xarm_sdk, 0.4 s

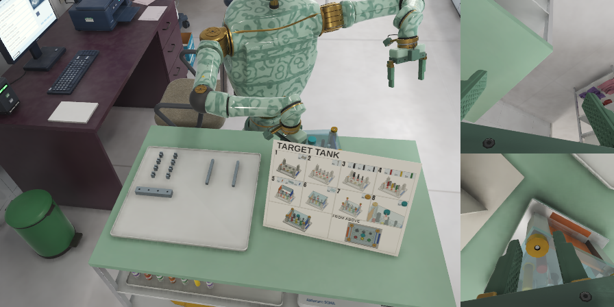R 510 -107 112, -2 1 -100, -92 -40 1, 36. L 428 378 232, 38 0 -92, 0 100 0, 110. Base. Camera 1312 -477 1056, -67 13 -73, 28 96 -8
right.set_servo_cartesian([509.7, -107.0, 111.9, 179.3, 0.9, -66.7])
right.set_gripper_position(282)
left.set_servo_cartesian([427.7, 378.0, 231.5, -179.8, 22.6, -179.8])
left.set_gripper_position(850)
base.move(0.0, 0.0, 0.0)

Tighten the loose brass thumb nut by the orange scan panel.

right.set_servo_cartesian([509.9, -106.9, 111.9, 179.2, 0.8, -66.9])
right.set_gripper_position(42)
left.set_servo_cartesian([427.6, 378.0, 231.6, -179.8, 22.6, -179.8])
